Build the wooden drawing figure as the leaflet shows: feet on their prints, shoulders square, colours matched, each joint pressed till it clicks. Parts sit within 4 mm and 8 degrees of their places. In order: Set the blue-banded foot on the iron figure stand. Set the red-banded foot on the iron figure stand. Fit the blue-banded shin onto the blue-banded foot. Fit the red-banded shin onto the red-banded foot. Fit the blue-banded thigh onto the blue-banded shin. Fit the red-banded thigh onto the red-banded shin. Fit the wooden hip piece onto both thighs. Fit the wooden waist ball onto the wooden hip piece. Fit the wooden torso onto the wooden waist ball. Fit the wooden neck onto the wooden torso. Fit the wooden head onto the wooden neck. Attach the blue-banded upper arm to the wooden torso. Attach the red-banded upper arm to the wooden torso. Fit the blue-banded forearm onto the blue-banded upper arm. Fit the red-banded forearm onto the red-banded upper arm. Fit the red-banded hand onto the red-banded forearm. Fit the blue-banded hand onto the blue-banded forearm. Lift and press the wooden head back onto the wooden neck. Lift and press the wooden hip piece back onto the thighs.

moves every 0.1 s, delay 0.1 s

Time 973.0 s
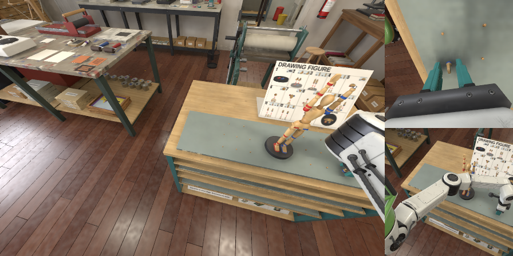C552 R668644304500600500523500597033e591559286

hold
hold
hold
R499500500500500500467
hold
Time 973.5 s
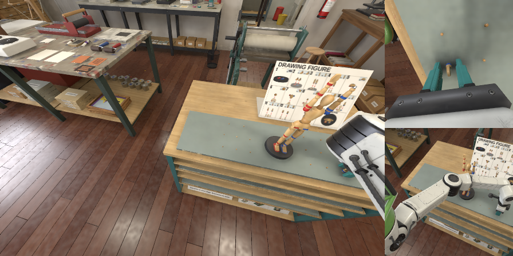C552 R668645304500600500523500597033e591559286

hold
hold
hold
hold
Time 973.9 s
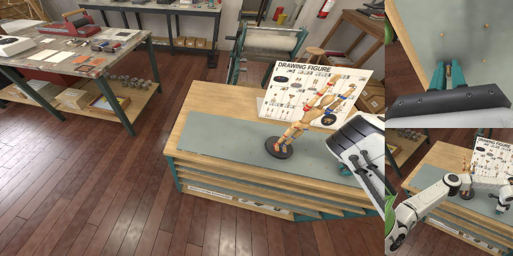C552 R668645304500600500523500597012e591559286

hold
hold
R500495500
R500488500
R499476499
